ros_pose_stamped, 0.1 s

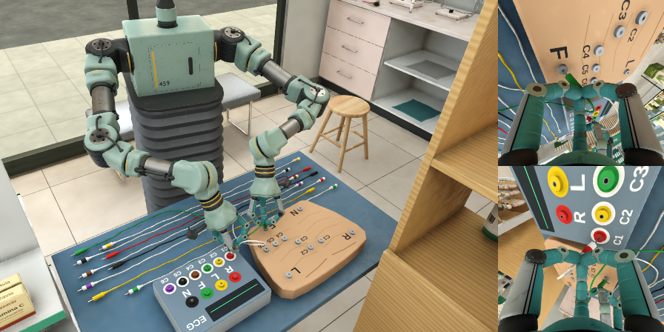R 663 17 107, 34 32 -88, -92 32 -23, 1, tips 0 -9 133, 6 4 130, -8 6 133. L 597 133 90, 45 -13 -88, 67 71 23, 1, tips 0 9 133, 7 -3 129, -6 -6 133. Base. Camera 1313 -240 929, -73 32 -61, 37 93 4
right_pose: {position: {x: 0.6628, y: 0.0171, z: 0.1066}, orientation: {x: -0.584, y: 0.775, z: 0.029, w: 0.239}}
right_gripper: {position: 0.0012}
right_thumb: {thumb_x: 0.0000, thumb_y: -0.0089, thumb_z: 0.1326}
right_index: {index_x: 0.0056, index_y: 0.0036, index_z: 0.1296}
right_middle: {middle_x: -0.0080, middle_y: 0.0064, middle_z: 0.1330}
left_pose: {position: {x: 0.5966, y: 0.1326, z: 0.0896}, orientation: {x: 0.380, y: 0.893, z: 0.027, w: 0.240}}
left_gripper: {position: 0.0009}
left_thumb: {thumb_x: 0.0000, thumb_y: 0.0088, thumb_z: 0.1326}
left_index: {index_x: 0.0067, index_y: -0.0032, index_z: 0.1293}
left_middle: {middle_x: -0.0065, middle_y: -0.0064, middle_z: 0.1334}
base: {forward: 0.0000, left: 0.0000, turn_left: 0.000}

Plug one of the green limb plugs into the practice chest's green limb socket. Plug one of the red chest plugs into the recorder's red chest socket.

right_pose: {position: {x: 0.6623, y: 0.0147, z: 0.1031}, orientation: {x: -0.584, y: 0.775, z: 0.029, w: 0.238}}
right_gripper: {position: 0.0000}
right_thumb: {thumb_x: 0.0000, thumb_y: -0.0031, thumb_z: 0.1285}
right_index: {index_x: 0.0020, index_y: 0.0017, index_z: 0.1275}
right_middle: {middle_x: -0.0003, middle_y: 0.0004, middle_z: 0.1267}
left_pose: {position: {x: 0.5949, y: 0.1352, z: 0.0868}, orientation: {x: 0.380, y: 0.893, z: 0.027, w: 0.240}}
left_gripper: {position: 0.0000}
left_thumb: {thumb_x: 0.0000, thumb_y: 0.0026, thumb_z: 0.1283}
left_index: {index_x: 0.0034, index_y: -0.0016, index_z: 0.1273}
left_middle: {middle_x: 0.0012, middle_y: 0.0004, middle_z: 0.1268}
base: {forward: 0.0000, left: -0.0001, turn_left: 0.000}
